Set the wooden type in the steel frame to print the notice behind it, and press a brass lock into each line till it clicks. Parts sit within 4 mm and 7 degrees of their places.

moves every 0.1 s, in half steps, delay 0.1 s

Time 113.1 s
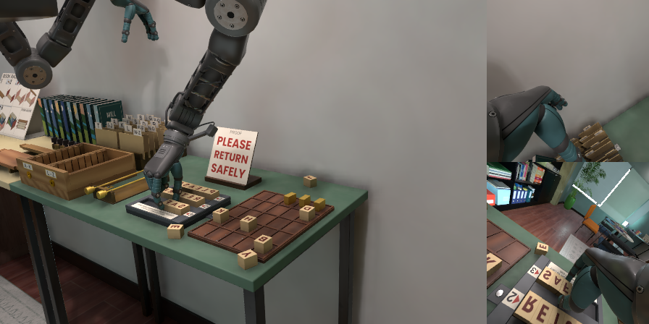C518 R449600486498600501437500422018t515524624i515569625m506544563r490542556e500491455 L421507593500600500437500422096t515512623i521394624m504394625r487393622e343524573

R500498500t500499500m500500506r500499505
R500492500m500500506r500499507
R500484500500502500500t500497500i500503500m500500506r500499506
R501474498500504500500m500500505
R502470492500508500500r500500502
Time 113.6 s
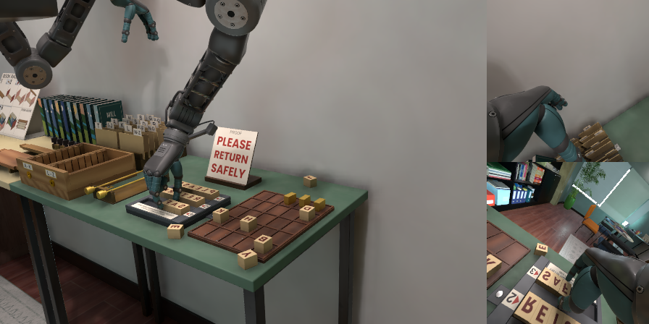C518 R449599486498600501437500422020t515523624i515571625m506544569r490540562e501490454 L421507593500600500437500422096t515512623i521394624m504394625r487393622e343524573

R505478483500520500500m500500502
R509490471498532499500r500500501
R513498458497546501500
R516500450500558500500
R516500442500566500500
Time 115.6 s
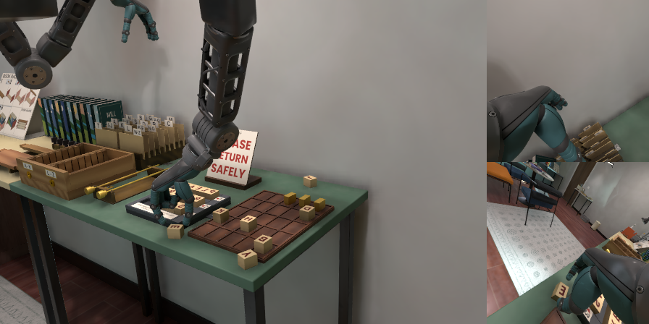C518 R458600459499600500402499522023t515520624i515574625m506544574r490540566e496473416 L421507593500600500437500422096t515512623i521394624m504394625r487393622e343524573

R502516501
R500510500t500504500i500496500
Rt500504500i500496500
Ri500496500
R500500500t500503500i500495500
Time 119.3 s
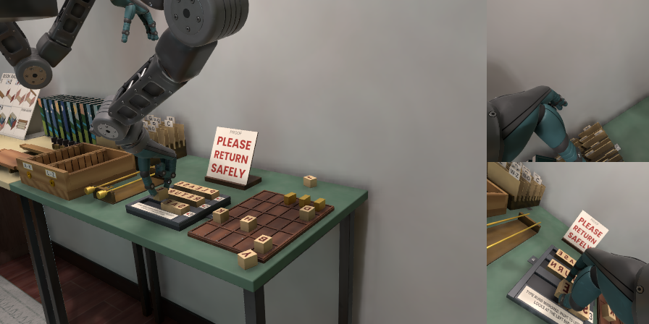C518 R445593489500600498562501578013t515527624i515566625m507545563r490543556e489495421 L421507593500600500437500422096t515512623i521394624m504394625r487393622e343524573

R502524501
R504522499
R503520499
R501516498t500509498i501491498
R501510498t500503499i500497499
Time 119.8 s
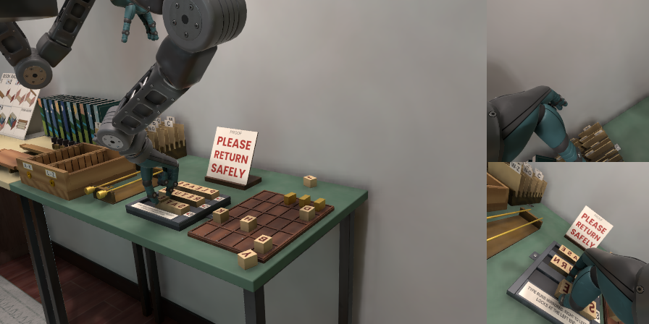C518 R446599489498600499561502579013t515527624i515566625m507545563r490543556e488497422 L421507593500600500437500422096t515512623i521394624m504394625r487393622e343524573

R502506501t500499500i500501500
Rt500497500i500503500
Rt500496500i500505500
hold
Rm500500501
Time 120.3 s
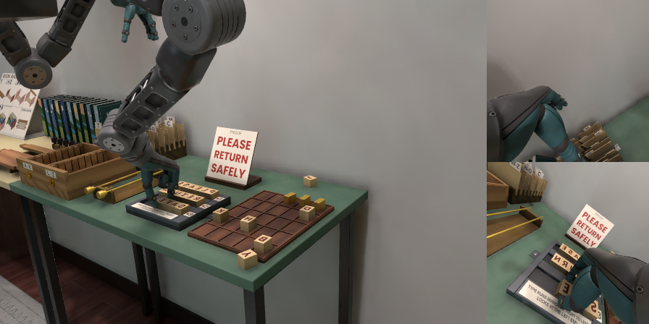C518 R446600489498600499561502579020t515523624i515571625m507545563r490543556e488498422 L421507593500600500437500422096t515512623i521394624m504394625r487393622e343524573

Rm500499505r500498505
R501492498m500500506r501497506
R501482498t500498500i500502500m500500506r500498508
R506474502498498499500m500500506
R515472507498494499500m500499504r500500504
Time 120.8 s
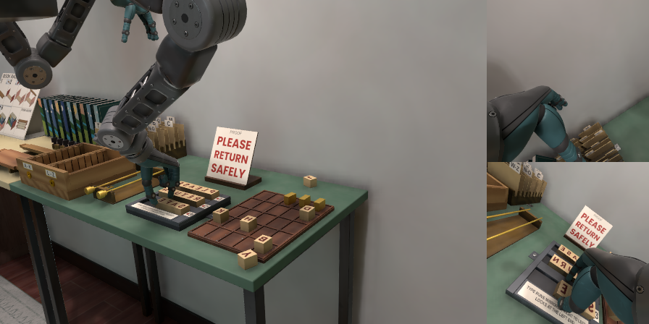C518 R446597488498600499561502579022t514521624i515573625m507544570r490540563e488496421 L421507593500600500437500422096t515512623i521394624m504394625r487393622e343524573

R531480514497488495500m499499503
R550492520496482492500
R573498529495474490500m500500501
R590500535493466487500
R600500536492462485500
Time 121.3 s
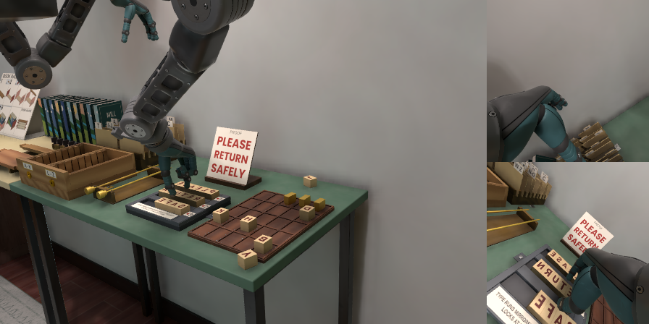C518 R459594494505600495547502588023t514520624i515574625m506543574r490540566e492490421 L421507593500600500437500422096t515512623i521394624m504394625r487393622e343524573

R601498538495462484500
R603498539495460484500
R603500539497460482500e518476516
R604500537497460482500
R604500537499462483500
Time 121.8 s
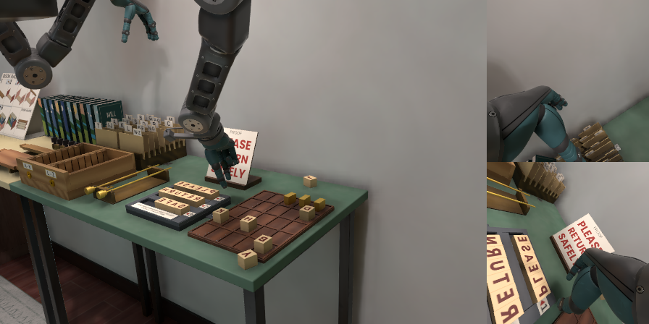C518 R487595504522598496513501599023t514520624i515574625m507543574r490540566e497482423 L421507593500600500437500422096t515512623i521394624m504394625r487393622e343524573

R604500537501462484500
R602500536501460484500
R602500536502460482500
R604500537504460482500
R600502536505462485500
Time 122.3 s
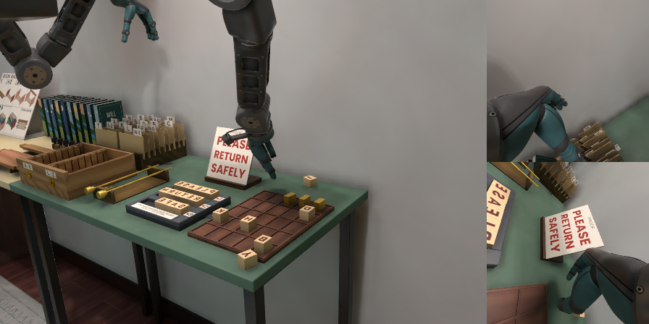C518 R515595514536593507477501597023t514520624i515574625m507543574r490540566e500480429 L421507593500600500437500422096t515512623i521394624m504394625r487393622e343524573

R597504533507464485500
R582510526506468487500
R565516519505476491500
R546516514504484493500
R527512508502490494500
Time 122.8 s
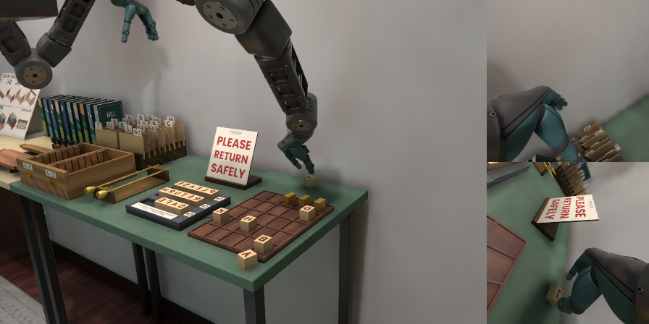C518 R536597522541588523451501587023t514520624i515574625m507543574r490540566e499489437 L421507593500600500437500422096t515512623i521394624m504394625r487393622e343524573

R511506504
hold
hold
hold
R499510502501500503500
R499520502
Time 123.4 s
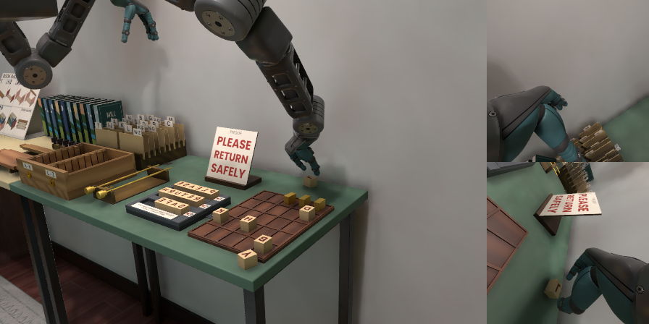C518 R539599523542587525447501585023t514520624i515574625m507543574r490540566e498492440 L421507593500600500437500422096t515512623i521394624m504394625r487393622e343524573

R497524501
R498522499t500505500i500494500
R500516500
R500512500i500494500
Rt500504500i500494500
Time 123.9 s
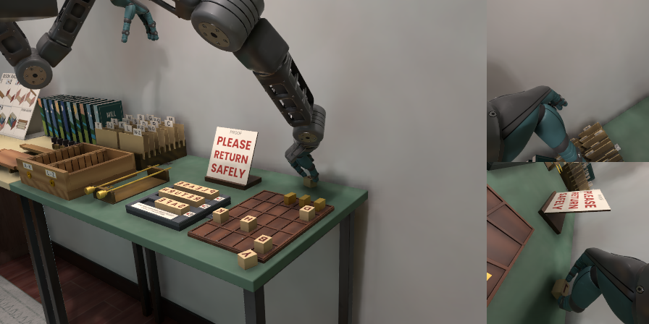C518 R539604523542587526447500585017t515524624i515569626m507543574r490540566e496497443 L421507593500600500437500422096t515512623i521394624m504394625r487393622e343524573

Rt500504500i500494500
Rt501500500i500498500
Rt501505499i501495498
R500498500t501509498i502491497m500500497r500500497
R500492500t501512497i502489497
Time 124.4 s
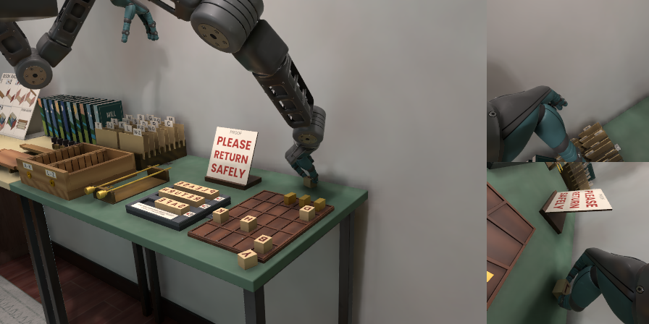C518 R539604523542587526447500585014t515525625i515566625m507543574r490540566e496497443 L421507593500600500437500422096t515512623i521394624m504394625r487393622e343524573

R500482500m500500497r500500497
R501466498t501512497i501489497m500500497r500500497
R499452497500498500500m500500497
R485454493500490500500m500500497r500500497
R468464488500482500500
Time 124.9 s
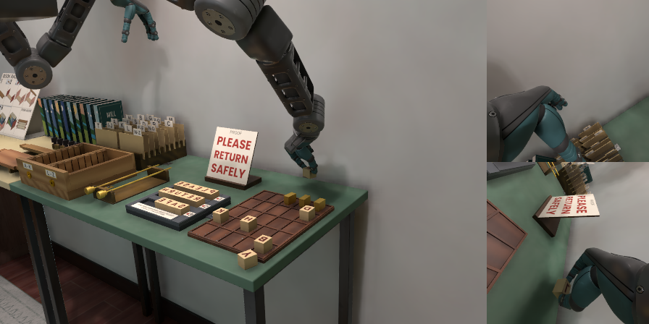C518 R539596523541587526446500584013t515527624i515566625m507543569r490540561e498492439 L421507593500600500437500422096t515512623i521394624m504394625r487393622e343524573

R447482481500470500500m500500497r500501497
R432492476502460501500
R415500471502452501500m500500497r500501498
R406500466500446500500
R398502464499442502500m500501498r500501499
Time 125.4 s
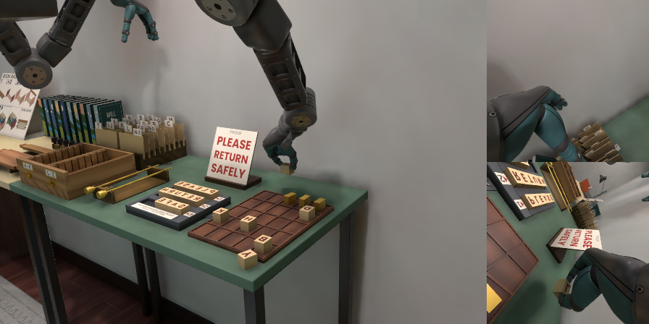C518 R521592518530587539421499562013t515527624i515566625m507543565r490541557e499486432 L421507593500600500437500422096t515512623i521394624m504394625r487393622e343524573

R398500466499440502500
R398500466500440500500
R400500466500440500500t500511497m500501499r500501499
R401500467500440500500
R401500469500440500500
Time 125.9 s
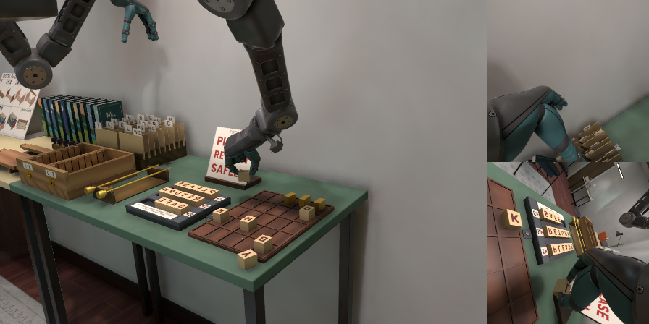C518 R493592509505587550401499512014t515527624i515566625m507545563r490543556e499483428 L421507593500600500437500422096t515512623i521394624m504394625r487393622e343524573

R399500468497442501500
R398500470497442501500
R398500470500442500500
R400502471500440500500
R402502471500442500500
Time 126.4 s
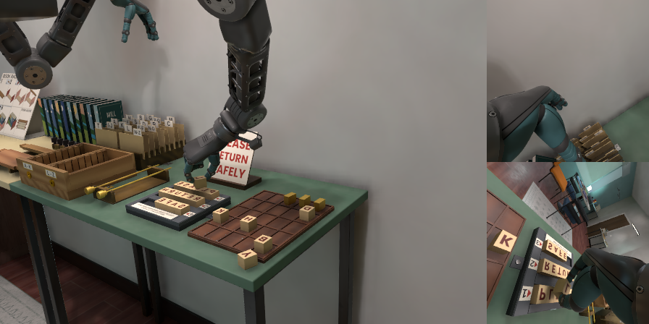C518 R465592500479586546409499459014t514527624i515566625m507545562r490543556e499484430 L421507593500600500437500422096t515512623i521394624m504394625r487393622e343524573

R407500475500446500500
R419500477498454499500
R436502482498462499500
R457506489500474500500
R473508492499484502500
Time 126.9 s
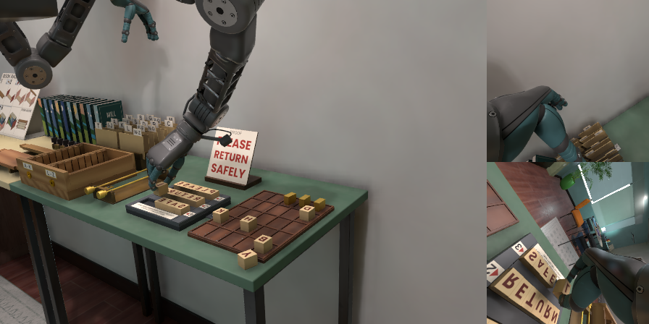C518 R443592494462586533434500425014t514527624i515566625m507545562r490543556e499489437 L421507593500600500437500422096t515512623i521394624m504394625r487393622e343524573

hold
R496502499
hold
hold
R500510500498502499500
R500522500
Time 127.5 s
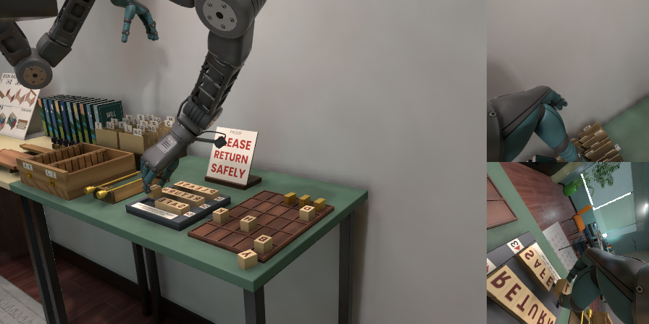C518 R440593493459586531438499422014t514527624i515566625m507545562r490543556e499491439 L421507593500600500437500422096t515512623i521394624m504394625r487393622e343524573

R498526499
R501522498
R503518499
R504516499t501508498i501491498
R502510501t500503499i500497499
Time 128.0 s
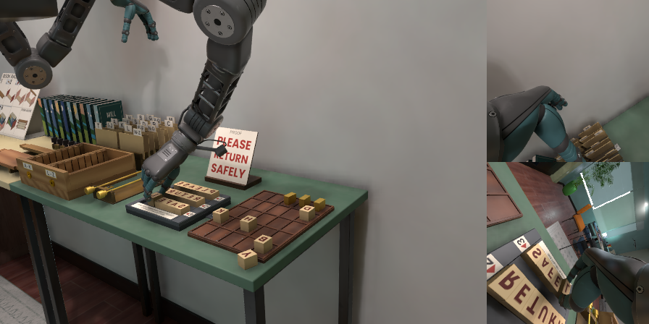C518 R441598492460586531437498422014t514527624i515566625m507545562r490543556e497494441 L421507593500600500437500422096t515512623i521394624m504394625r487393622e343524573

R501506498t500499500i500501500
Rt500497500i500503500
R500502500t500496500i500504500
hold
Rt500499500m500499504r500499503
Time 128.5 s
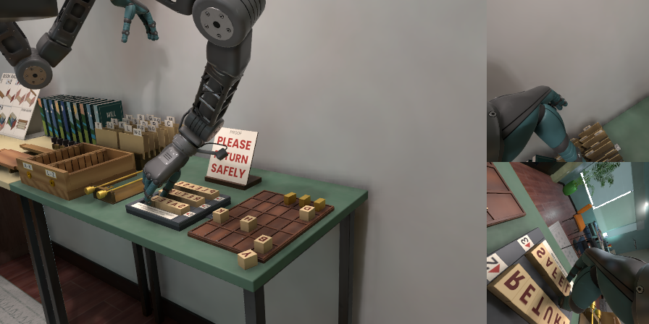C518 R441600492460586531437498422019t514523624i515569625m507545562r490543556e497495441 L421507593500600500437500422096t515512623i521394624m504394625r487393622e343524573

R500498500i500501500m500499506r500498506
R500490500i500501500m500500506r500498508
R501480498500502500500t501500500m499500506r500499506
R504474495499506497500m499500505r500499504
R507472492499512497500m500499504
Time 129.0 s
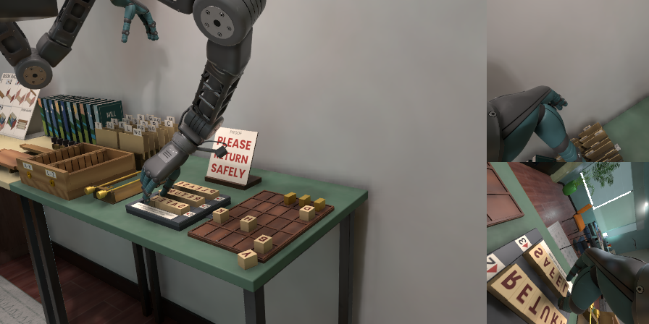C518 R441598492460586531437498423021t514522624i515572625m507544569r490541563e497494440 L421507593500600500437500422096t515512623i521394624m504394625r487393622e343524573

R512480483497524497500m500500502
R520490471493540496500m500500502r500500501
R528498458490556493500
R532500451486566491500
R535500450485570493500
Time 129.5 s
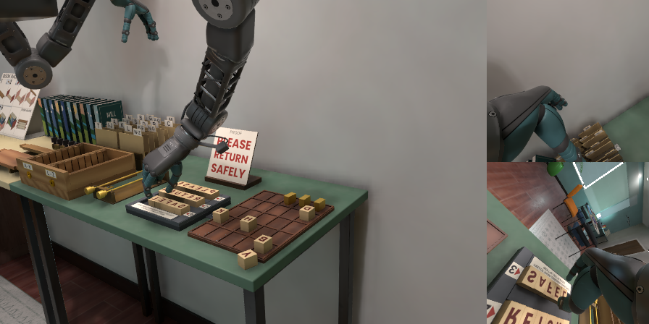C518 R446594487474590535417498444021t515522624i515572625m506544574r490540566e498486429 L421507593500600500437500422096t515512623i521394624m504394625r487393622e343524573

R537498451485572495500
R537498451484574497500
R538500451484574499500
R538500451482574503500
R540498454484574503500
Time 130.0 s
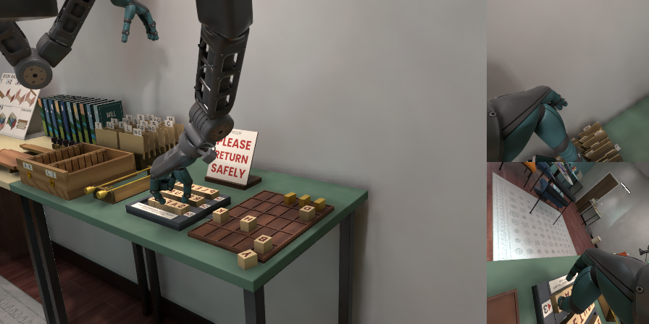C518 R457594473501596528400498507021t515522624i515572625m506544574r490540566e495473414 L421507593500600500437500422096t515512623i521394624m504394625r487393622e343524573

R539498456486570506500
R537500457487568507500
R535500463489562507500
R532500464491556510500
R533498468493554510500
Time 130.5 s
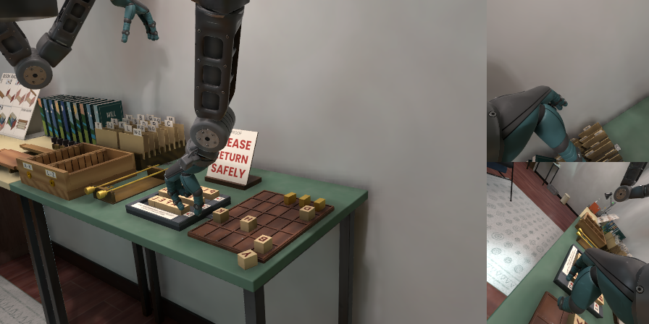C518 R467594460509599511424500565021t515522624i515572625m506544574r490540566e493464408 L421507593500600500437500422096t515512623i521394624m504394625r487393622e343524573

R534498467493558510500
R536500465493560510500
R540500460494564511500
R544500455496568513500
R547500450497572516500
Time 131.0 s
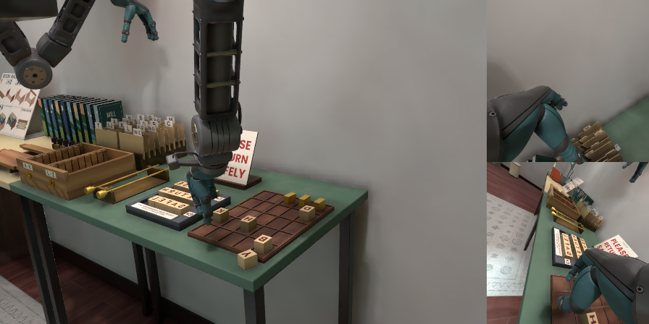C518 R476594450502600500467501595021t515522624i515572625m506544574r490540566e492460406 L421507593500600500437500422096t515512623i521394624m504394625r487393622e343524573

R547500450499574516500
R546500447501576517500
R545502445503576516500
R544502447506574514500
R544502447508572513500
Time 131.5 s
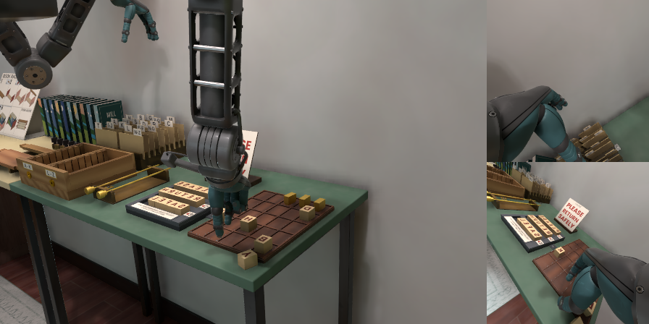C518 R487594437487599503534502594021t515522624i515572625m506544574r490540566e491458405 L421507593500600500437500422096t515512623i521394624m504394625r487393622e343524573

R541506450507566511500
R534512458508558509500
R524516470506544506500
R515514480505528504500
R508510488501516503500
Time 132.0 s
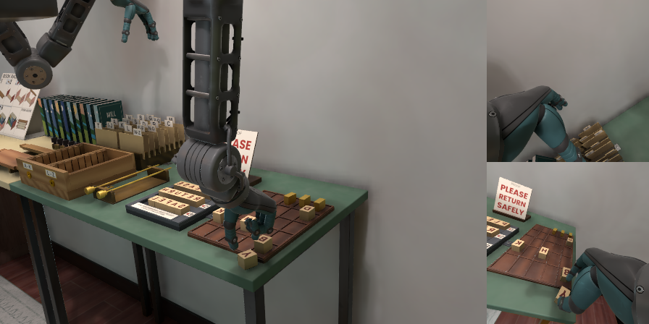C518 R497596425484597518579502561021t515522624i515572625m506544574r490540566e491462405 L421507593500600500437500422096t515512623i521394624m504394625r487393622e343524573

hold
hold
hold
R499508502
R497516503500502500500
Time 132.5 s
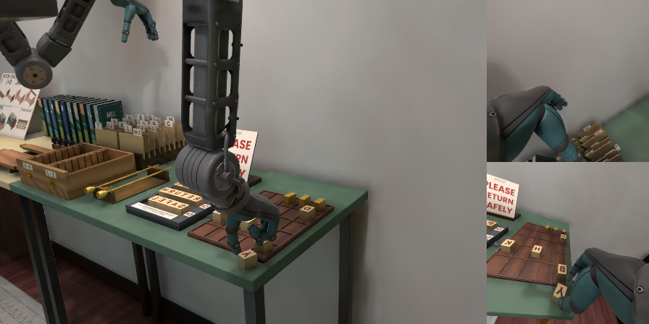C518 R498598424484597519583503556021t515522624i515572625m506544574r490540566e491463405 L421507593500600500437500422096t515512623i521394624m504394625r487393622e343524573

R496520505
R497518503
R499514504
R499512504t500504500i500495500
R497510503
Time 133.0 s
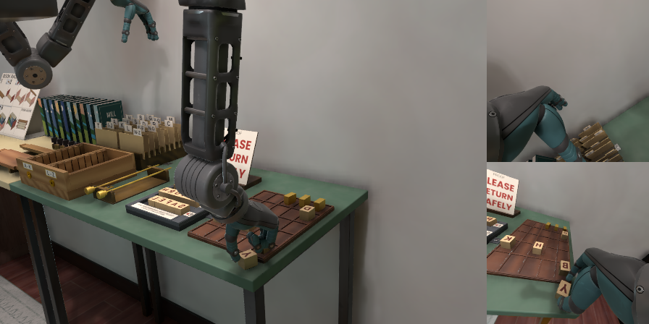C518 R497602425484597520584503555021t515522624i515572625m506544574r490540566e490467405 L421507593500600500437500422096t515512623i521394624m504394625r487393622e343524573

R497506501i500495500
R500502500t500503500i500495500
Rt500499500i500499500
Rt500503500i501495499m500500499r500500499
Rt500508498i501491497m500500497r500500497
Rt501511497i501489497
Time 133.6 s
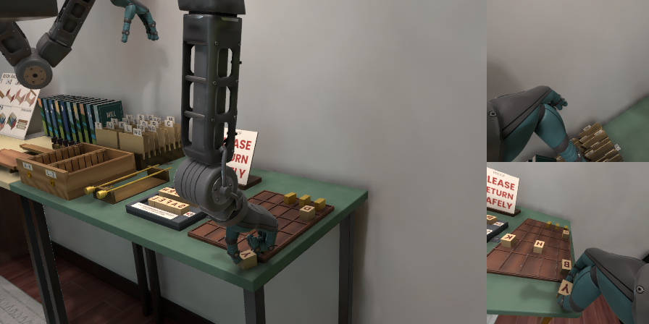C518 R497603425484597520584503555015t515525624i515567626m506544574r490540566e490469406 L421507593500600500437500422096t515512623i521394624m504394625r487393622e343524573

R500492500t501511497i501491497m500500497r500500497
R500482500t501512498i501490498m500500497r500500497
R500464500500498500500m500500497
R497454501500496500500m500500497r500500497
R494454506500488500500i502489497m500500497
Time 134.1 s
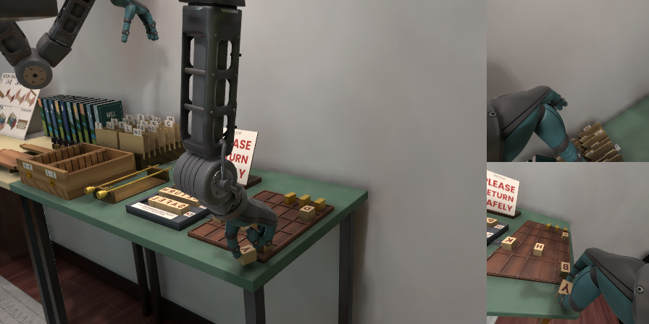C518 R497601425484597520584503555013t515527624i515566625m506544569r490540561e491465405 L421507593500600500437500422096t515512623i521394624m504394625r487393622e343524573

R486466517502478501500t501510497m500500497r500501497
R478480529502462501500
R469492538502448501500m500500497r500501498
R462500547500438500500
R456502553499432502500
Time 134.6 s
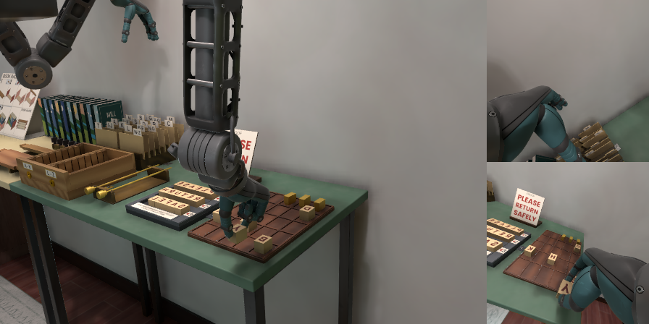C518 R492592431479597515566502575013t515526624i515566625m506544565r490541557e491457404 L421507593500600500437500422096t515512623i521394624m504394625r487393622e343524573

R455500555501428503500m500501499r500501499
R456500553501428503500
R457500549501432503500
R458500547500436500500
R461500544500438500500
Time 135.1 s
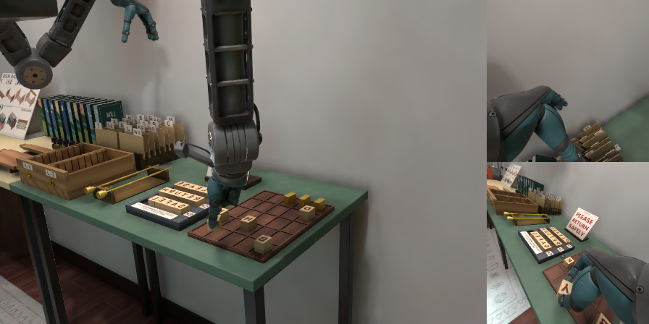C518 R481592444472596501508501600014t515526624i515566625m506545563r490542556e492459405 L421507593500600500437500422096t515512623i521394624m504394625r487393622e343524573

R461500542499440502500
R462500540499440502500
R464500541500440500500
R461500542500440500500
R458500546500436500500
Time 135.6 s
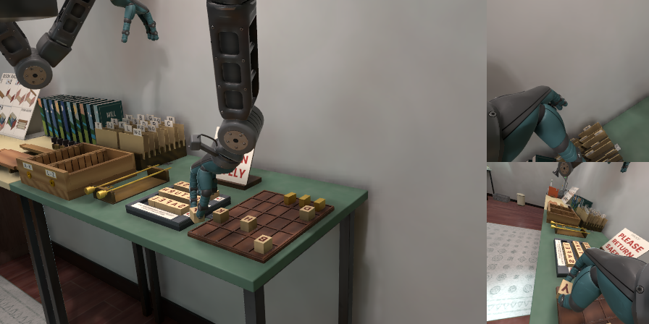C518 R471592455475596487455500589014t515526624i515566625m506545563r490542556e493464408 L421507593500600500437500422096t515512623i521394624m504394625r487393622e343524573

R457502549500430500500
R457502551500428500500e512556542
R457502551500426500500
R457500551500426500500
R454500553501428498500
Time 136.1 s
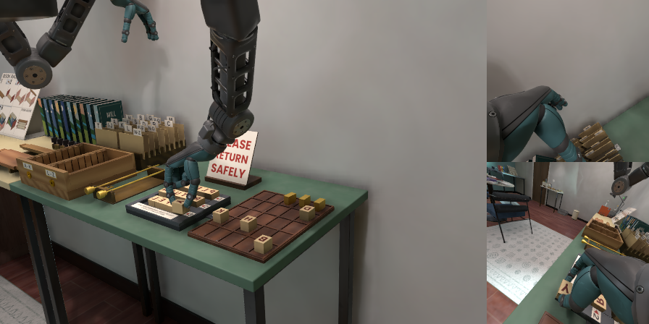C518 R460592468486596477411498546014t515526624i515566625m506545563r490542556e495478417 L421507593500600500437500422096t515512623i521394624m504394625r487393622e343524573

R454500553501428498500
R454500553500428500500
R452500552500428500500
R452498552500428500500
R452498552500428500500
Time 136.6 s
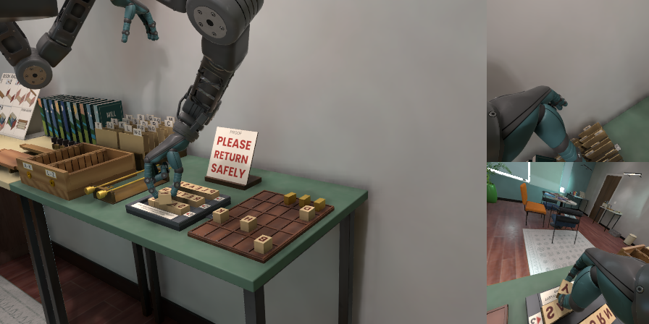C518 R448592482503597474402498481014t515526624i515566625m506545563r490542556e496495436 L421507593500600500437500422096t515512623i521394624m504394625r487393622e343524573

R455500551501430498500e481544605
R458500546501438498500
R467500538500448500500
R476504524500462500500
R484506516500476500500
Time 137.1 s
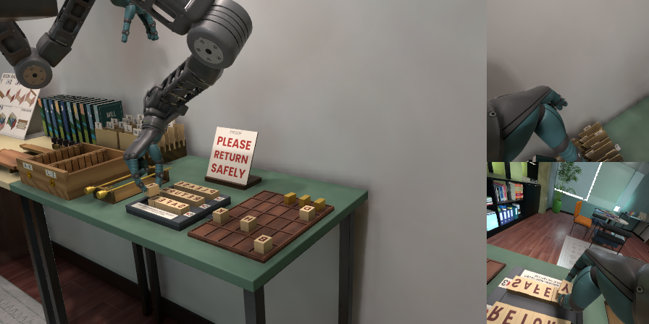C518 R437592494517597482430499429014t515526624i515566625m506545563r490542556e490506461 L421507593500600500437500422096t515512623i521394624m504394625r487393622e343524573

R493506508500488500500
hold
hold
hold
hold
R496510499500504500500
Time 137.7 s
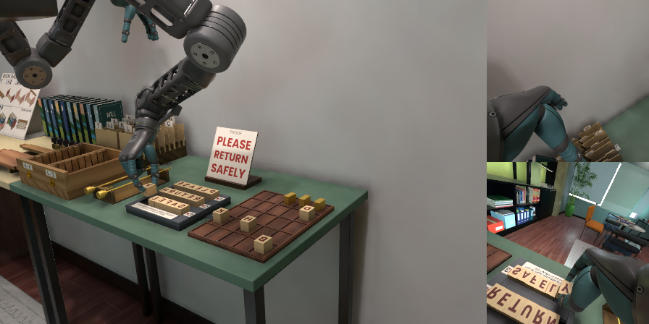C518 R435593497519597484438499421014t515526624i515566625m506545563r490542556e488508466 L421507593500600500437500422096t515512623i521394624m504394625r487393622e343524573

R497522497502504501500
R499526496
R503522497502502501500
R503518499
R503516499t502509498i501493498r500501500
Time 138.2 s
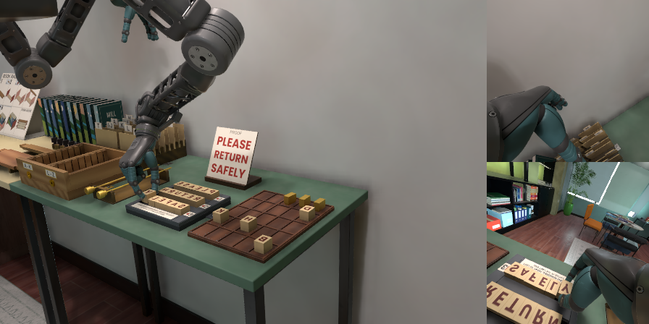C518 R435598496518597484436499423014t515526624i515566625m506545563r490542556e487509465 L421507593500600500437500422096t515512623i521394624m504394625r487393622e343524573

R500512500t500503499i500497499r500501500
R500508500t500499500i500501500r500499500
Rt499497500i500503500r500499500
Rt500496500i500504500
hold
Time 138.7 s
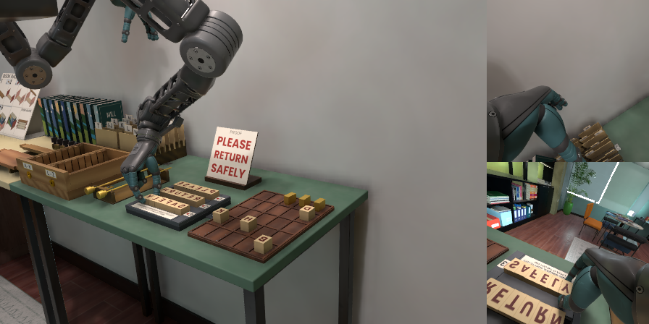C518 R435600496518597484436499423017t515524624i515568625m506545563r490542556e486510465 L421507593500600500437500422096t515512623i521394624m504394625r487393622e343524573

Rt500499500i500502500m500499503r500499503
R500498500i500501500m500499506r500499505
R500490500i500501500r500498506
R503480499t500498500i500503500m500500506r500499506
R509474499m500500506r500500505
